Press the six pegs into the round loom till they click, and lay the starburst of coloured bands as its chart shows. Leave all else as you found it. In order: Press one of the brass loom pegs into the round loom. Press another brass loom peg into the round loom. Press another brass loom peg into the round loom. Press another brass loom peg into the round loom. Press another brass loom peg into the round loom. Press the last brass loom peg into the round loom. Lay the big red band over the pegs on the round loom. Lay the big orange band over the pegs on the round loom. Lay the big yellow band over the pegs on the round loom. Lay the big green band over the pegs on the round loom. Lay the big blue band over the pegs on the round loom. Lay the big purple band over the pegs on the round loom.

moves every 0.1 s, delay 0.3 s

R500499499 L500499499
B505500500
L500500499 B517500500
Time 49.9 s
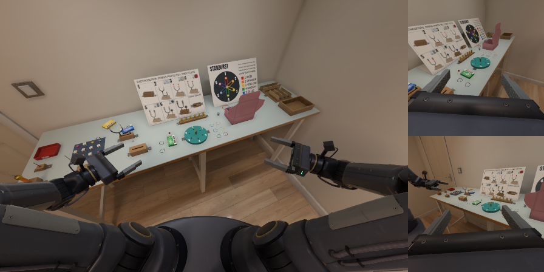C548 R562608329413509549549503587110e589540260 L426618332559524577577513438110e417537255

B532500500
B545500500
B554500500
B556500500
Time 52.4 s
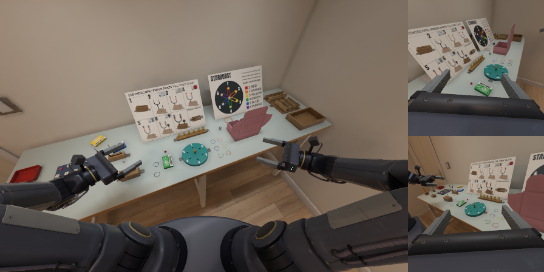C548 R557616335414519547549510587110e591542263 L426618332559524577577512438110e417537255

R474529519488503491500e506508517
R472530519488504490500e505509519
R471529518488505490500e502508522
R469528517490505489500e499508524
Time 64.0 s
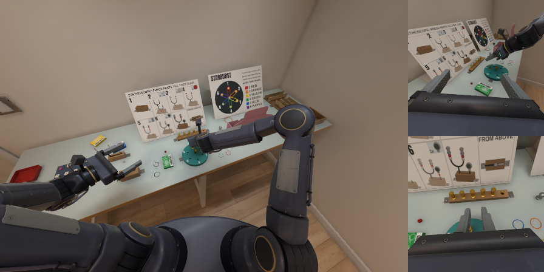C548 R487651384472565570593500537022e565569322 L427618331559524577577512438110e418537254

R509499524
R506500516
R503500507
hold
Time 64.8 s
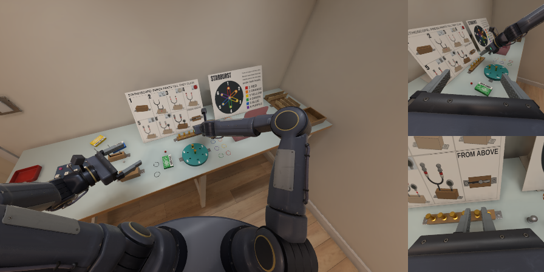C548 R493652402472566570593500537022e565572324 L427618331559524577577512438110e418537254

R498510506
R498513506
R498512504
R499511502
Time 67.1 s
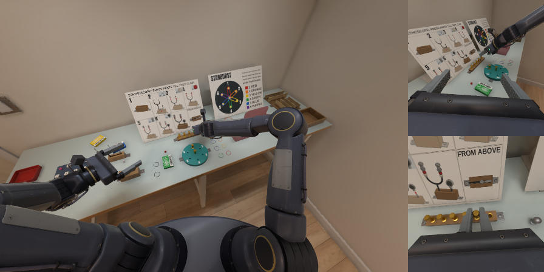C548 R492652402472566570593500537014e564573324 L427618331559524577577512438110e418537254

R504501455e511494493
R504503464
R502508477
R501512488
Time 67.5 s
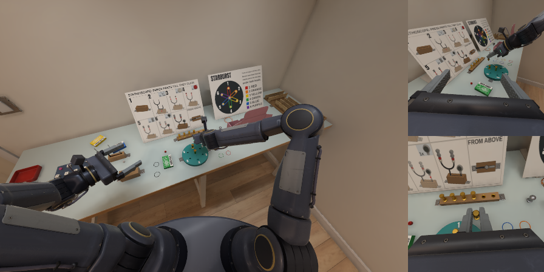C548 R493651383472566570593500537014e570567319 L427618331559524577577512438110e418537254

R501509496
R501503498
hold
hold
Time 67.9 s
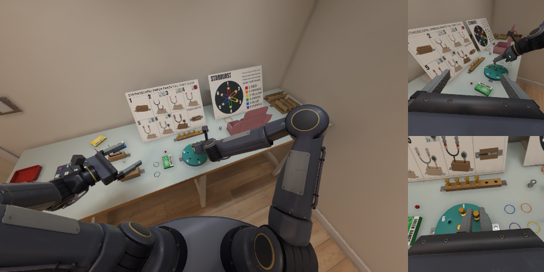C548 R494654372472566570593500537014e572568319 L427618331559524577577512438110e418537254

R500502500
R500505500
R501506500
R501506499
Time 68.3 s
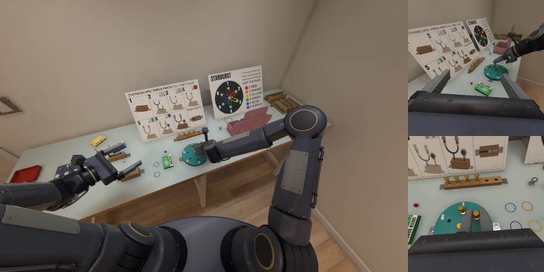C548 R494655372472566570593500537014e572568320 L427618331559524577577512438110e418537254

R502505499
R502507499
R502509499
R502510499
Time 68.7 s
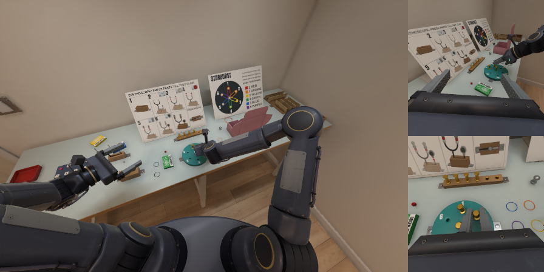C548 R494657372472565570593500537014e571570321 L427618331559524577577512438110e418537255

R503512499
R503514499
R503512499
hold
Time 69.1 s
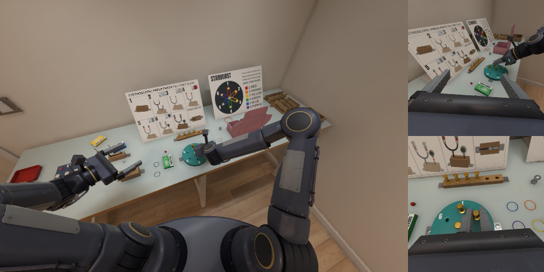C548 R494658373471564571593500537014e572572323 L427618332559524577577512438110e417537255

hold
R501505499
R501501499497500499510
R500500499498500499508
hold
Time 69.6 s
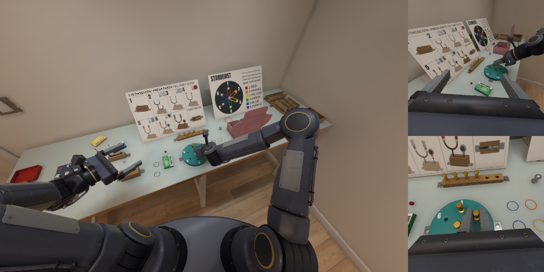C548 R494659373471564571593500537014e572573323 L427618332559524577577512438110e417537255

hold
R501497498
R501488498
R500479499
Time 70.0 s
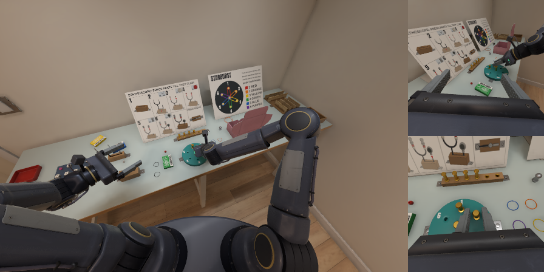C548 R494659372472566570593500537024e571572322 L427618331559524577577512438110e418537254

R498478506499500500500
R496484516
R491492530
R487498540499500500500
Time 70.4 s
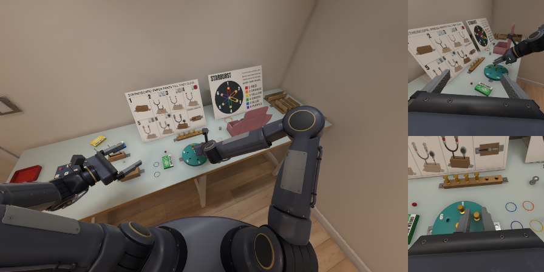C548 R494655372472566570593500537022e571568320 L427618331559524577577512438110e418537254

R486501544499500499500
R486500542
R490500532500500500500
R494499522
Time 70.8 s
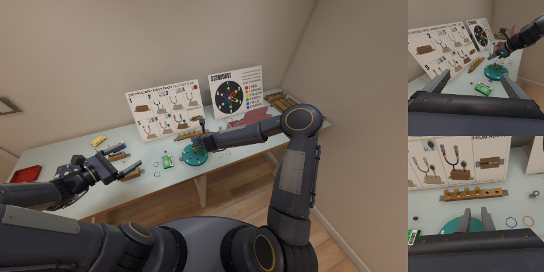C548 R491651384472567569593500537022e567567320 L427618331559524577577512438110e418537254

R498499510500500500500
hold
hold
R499505503
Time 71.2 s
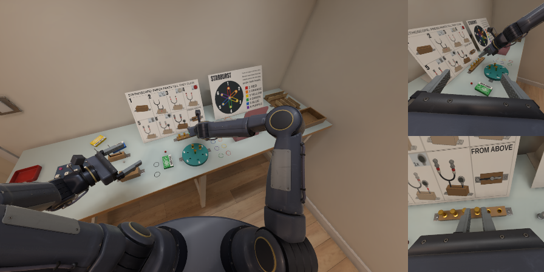C548 R486651398473568568593500537022e561572324 L427618331559524577577512438110e418537254

R498511507
R498513507
R498513504
R500511502
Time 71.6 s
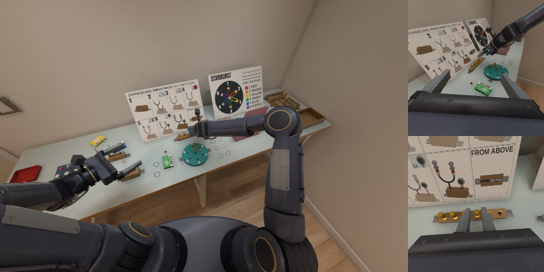C548 R485652400473568568593500537022e560573325 L427618331559524577577512438110e418537254

R500509501
R501505500
hold
hold
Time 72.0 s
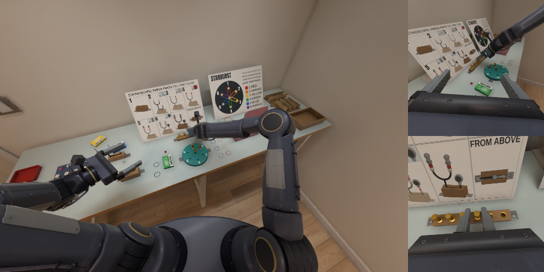C548 R484658402473568568593500537022e558577328 L427618331559524577577512438110e418537254

R501499499500500500478
hold
hold
hold
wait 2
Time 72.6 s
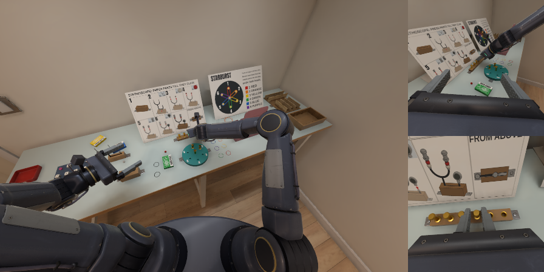C548 R484660402473568568593500537022e558578328 L427618331559524577577512438110e418537254

R501498499
R501491499
R501483499
R501475498
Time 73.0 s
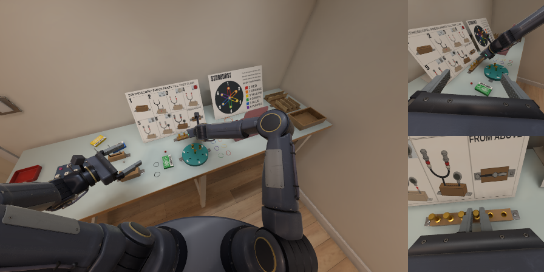C548 R484660402473568568593500537014e558578328 L427618331559524577577512438110e418537254

R502470495
R505475486
R508484476
R513493464e517484486
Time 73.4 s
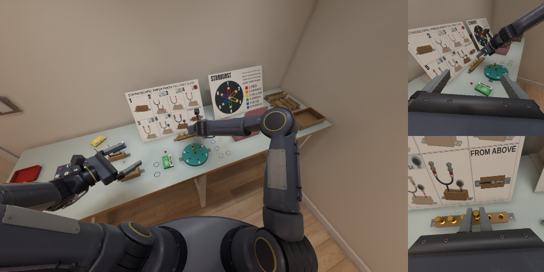C548 R485652402473568568593500537014e558575326 L427618331559524577577512438110e418537254

R516497454e520484484
R519499448
R518500449
R517501451
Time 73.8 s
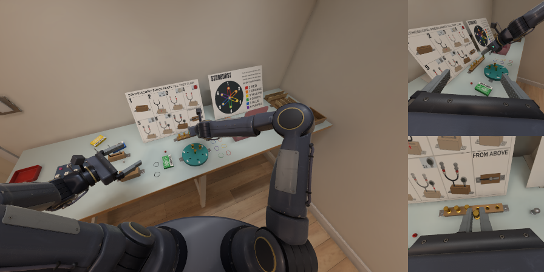C548 R489646390473568568593500537014e563566320 L427618331559524577577512438110e418537254

R516503457
R512510468
R507518480
R503521490
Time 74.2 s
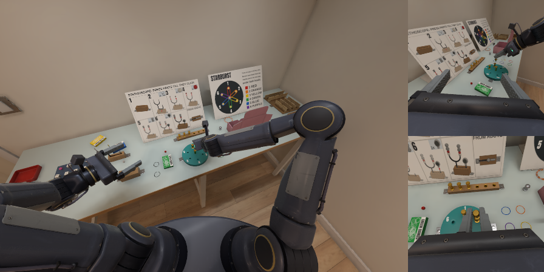C548 R496646369473568568593500537014e571559313 L427618331559524577577512438110e418537254

R501518497
R501510498
hold
R501499499
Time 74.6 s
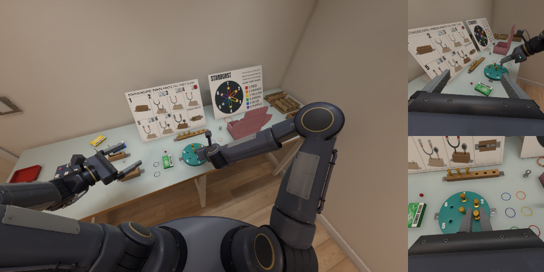C548 R498653362473568568593500537014e573561314 L427618331559524577577512438110e418537254

hold
hold
hold
R500502499
R499505499
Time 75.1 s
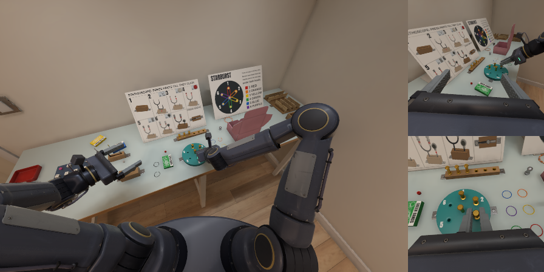C548 R498655362473568568593500537014e573564316 L427618331559524577577512438110e418537254

R500506499
R501506499
R502506499
R502507499
R503509499
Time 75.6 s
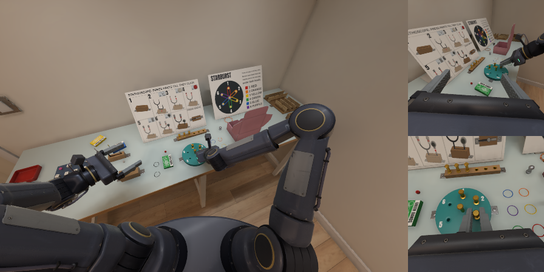C548 R498657362473568568593500537014e573565317 L427618331559524577577512438110e418537254

R503510499
R503512499
R503514499
R504514499
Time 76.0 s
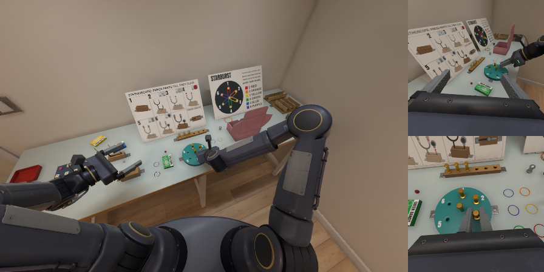C548 R498658362472567569593500537014e573567319 L427618332559524577577512438110e418537255

hold
hold
hold
R501503499498500499510
